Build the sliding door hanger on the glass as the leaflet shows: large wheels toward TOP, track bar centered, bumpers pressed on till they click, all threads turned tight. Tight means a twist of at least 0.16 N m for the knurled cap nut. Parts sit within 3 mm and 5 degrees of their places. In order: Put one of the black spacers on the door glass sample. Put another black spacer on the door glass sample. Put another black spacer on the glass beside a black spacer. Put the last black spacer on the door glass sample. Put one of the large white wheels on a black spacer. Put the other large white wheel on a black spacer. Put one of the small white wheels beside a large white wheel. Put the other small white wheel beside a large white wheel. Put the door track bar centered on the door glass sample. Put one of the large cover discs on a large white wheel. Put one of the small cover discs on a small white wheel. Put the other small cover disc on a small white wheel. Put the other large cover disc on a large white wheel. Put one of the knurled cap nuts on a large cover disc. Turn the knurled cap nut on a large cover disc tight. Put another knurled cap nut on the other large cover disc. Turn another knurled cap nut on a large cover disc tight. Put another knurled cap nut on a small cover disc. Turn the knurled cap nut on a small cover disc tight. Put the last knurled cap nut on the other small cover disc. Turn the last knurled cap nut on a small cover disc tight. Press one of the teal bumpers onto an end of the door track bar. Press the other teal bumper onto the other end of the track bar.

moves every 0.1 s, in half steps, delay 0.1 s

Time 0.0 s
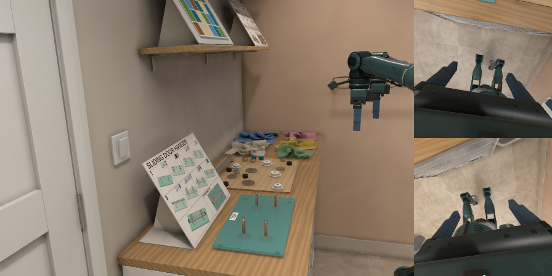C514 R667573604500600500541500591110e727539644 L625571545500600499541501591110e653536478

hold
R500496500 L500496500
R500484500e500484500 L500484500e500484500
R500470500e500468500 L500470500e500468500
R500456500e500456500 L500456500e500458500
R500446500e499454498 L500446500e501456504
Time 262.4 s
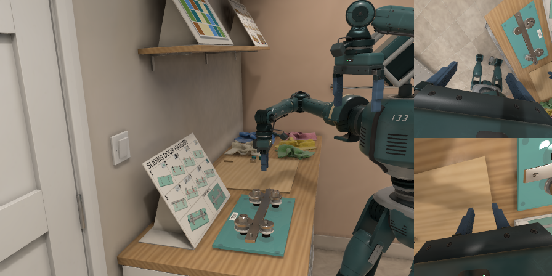C514 R555625611500600500480500402040e611562661 L590542466501600500461501592110e658506441

R496504607500436502500
R496506609502434502500
R496506609502432502500
R496504609502432502500
R496504607500434502500e529496502
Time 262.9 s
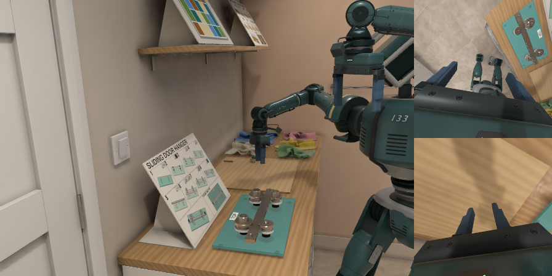C514 R555626637500600500533500405040e623556662 L590542466501600500461501592110e658506441

R496506607502436502500e521502502
R496506609502440500500e513504501
R496506609502444500500e504506501
R494504609502446502500e500510502
R496506609502452502500
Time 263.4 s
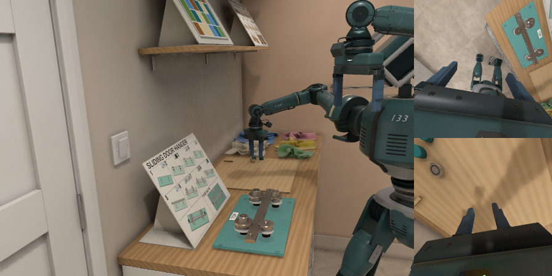C514 R555627666500600500576500436040e628556662 L590542466501600500461501592110e658506441

R496506607500456500500
R498506605502464500500
R498506597502472502500
R498504576502480502500
R496502550500486500500
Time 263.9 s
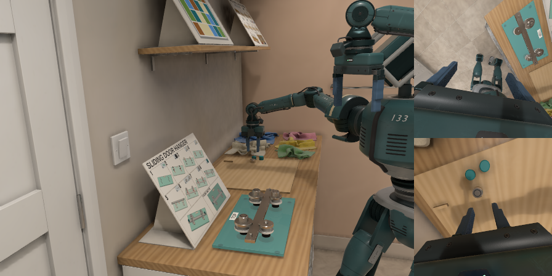C514 R555629692500600500593500464040e623559663 L590542466501600500461501592110e658506441

R497502525
hold
R500500500502500502500
hold
hold
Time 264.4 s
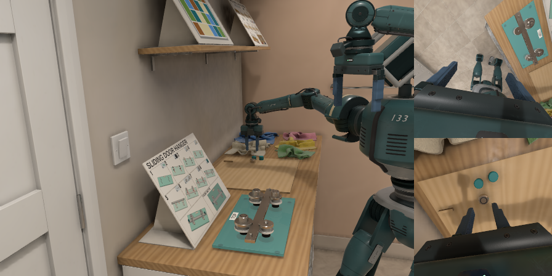C514 R555629697500600500595500468040e620561663 L590542466501600500461501592110e658506441

R500514500
R500532500
R500550498500500498500
R502560498
R502554498e492518500
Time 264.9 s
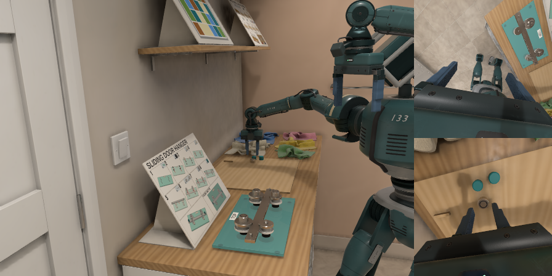C514 R555637697500600500595500468040e619562662 L590542466501600500461501592110e658506441

R500542500e494516499
R500524500
R500512500
hold
hold
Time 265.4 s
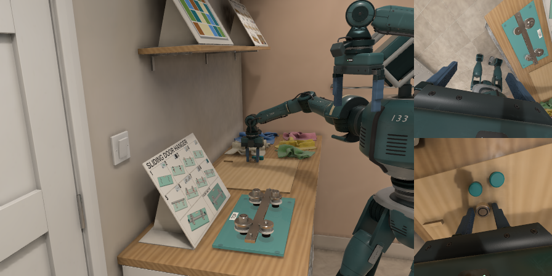C514 R555644697500600500595500468040e617565662 L590542466501600500461501592110e658506441

hold
R500500500500500500480
hold
hold
hold
hold
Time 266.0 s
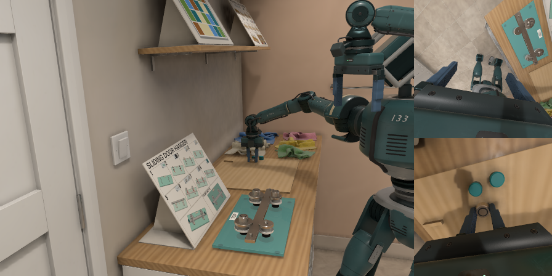C514 R555644697500600500595500468029e617565662 L590542466501600500461501592110e658506441

hold
R500492500
R500476502
R501456496
R500440482
R497444458500498500500
R495464429500494500500
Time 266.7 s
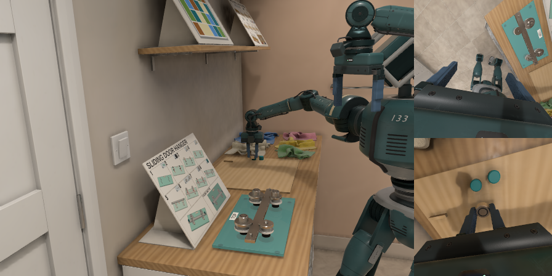C514 R555635694500600500595500468029e621561663 L590542466501600500461501592110e658506441

R492482406500488500500
R492490395498482500500
R493492391498478500500e513498501
R493492391500474500500
R493492391500468498500
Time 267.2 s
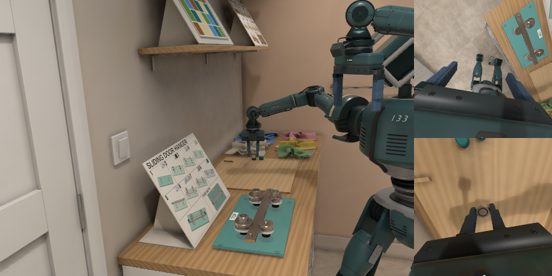C514 R553631672500600501598500480029e625559663 L590542466501600500461501592110e658506441

R493494389498462498500
R491492389498458500500
R493492391500454500500
R493492391500450500500
R492492393498448500500
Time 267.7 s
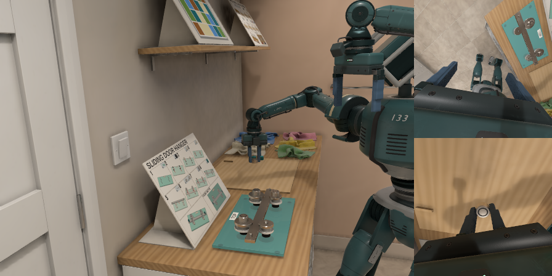C514 R550629643500600501599500515029e621559662 L590542466501600500461501592110e658506441

R493492391498446498500
R493492391500444500500
R492492393500442500500
R491492391500440500500
R493492391500438500500
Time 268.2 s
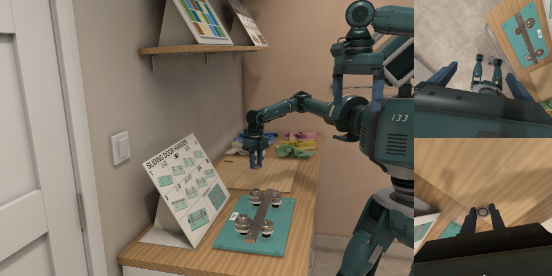C514 R547627612500600501576499565029e603567659 L590542466501600500461501592110e658506441

R493492391500438500500
R493492391498438500500
R491492391498438500500e417534444
R492494393500438500500
R491494391500440500500
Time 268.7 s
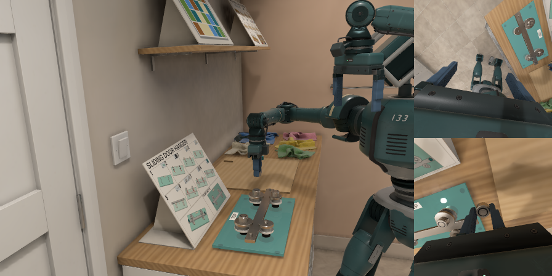C514 R544625584500600500529500596029e581577645 L590542466501600500461501592110e658506441

R493496391500442500500
R493496391498442502500
R492498393498444502500
R491498391498444500500
R491498391500448500500
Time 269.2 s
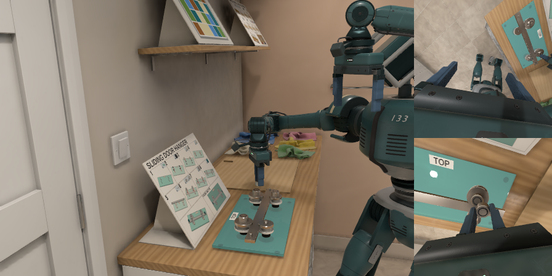C514 R542624555500600500477500597029e563582622 L590542466501600500461501592110e658506441

R494500393500452500500
R493498391498456500500
R491498391498458500500
R491498391498462502500
R491498391498466502500
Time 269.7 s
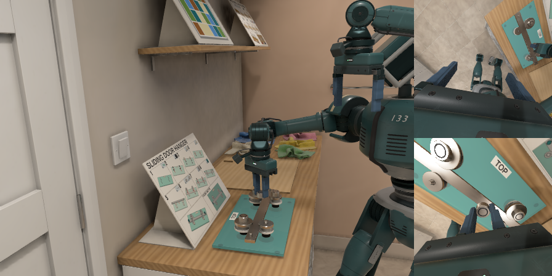C514 R539624529501600500442500581029e555583601 L590542466501600500461501592110e658506441

R492498393498472502500
R492500395498478500500
R494500411498484500500
R495498436500490500500
R497498464
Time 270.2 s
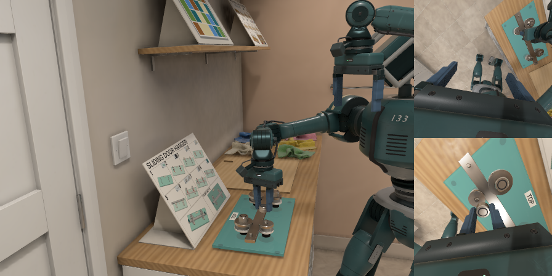C514 R537624503501600500424500565029e555581574 L590542466501600500461501592110e658506441

R499500486498498502500
R499500496
hold
hold
R503506505
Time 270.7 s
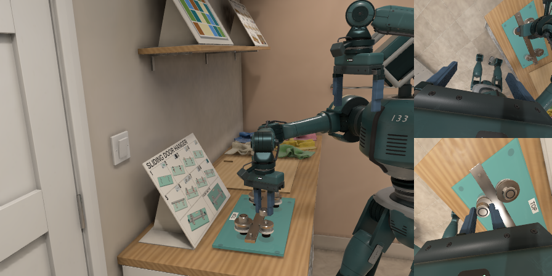C514 R536624498500600500422500563029e555580569 L590542466501600500461501592110e658506441

R504514511
R505520513
R506518511502500498500
R504518507
R500516502
